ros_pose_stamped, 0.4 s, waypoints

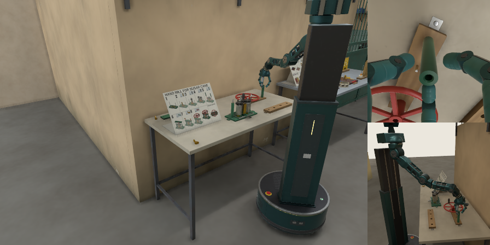R 606 241 124, -1 0 -100, -77 -63 1, 40, tips 0 -28 152, 25 14 153, -24 14 153. Base. Camera -1749 505 797, 89 19 -41, 19 -98 -3
pose: {position: {x: 0.6058, y: 0.2414, z: 0.1239}, orientation: {x: 0.904, y: -0.428, z: -0.006, w: 0.003}}
gripper: {position: 0.0399}
thumb: {thumb_x: 0.0000, thumb_y: -0.0282, thumb_z: 0.1523}
index: {index_x: 0.0247, index_y: 0.0142, index_z: 0.1526}
middle: {middle_x: -0.0243, middle_y: 0.0140, middle_z: 0.1527}
base: {forward: 0.0000, left: 0.0000, turn_left: 0.000}

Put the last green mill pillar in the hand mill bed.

pose: {position: {x: 0.6050, y: 0.2423, z: 0.1212}, orientation: {x: 0.905, y: -0.426, z: -0.001, w: -0.001}}
gripper: {position: 0.0396}
index: {index_x: 0.0246, index_y: 0.0145, index_z: 0.1526}
middle: {middle_x: -0.0241, middle_y: 0.0138, middle_z: 0.1527}
base: {forward: 0.0001, left: 0.0000, turn_left: 0.000}
